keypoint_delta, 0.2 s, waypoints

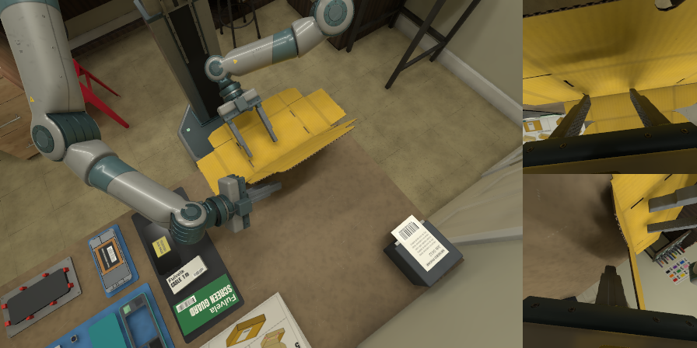R 2 636 206, 70 53 47, -5 -63 78, 0. L -39 692 360, 45 56 -70, 84 -1 54, 84. Base. Camera 718, -5 93 35, 100 6 0

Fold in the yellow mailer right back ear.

R482508499495511494490518497 L542461493479561558456561544
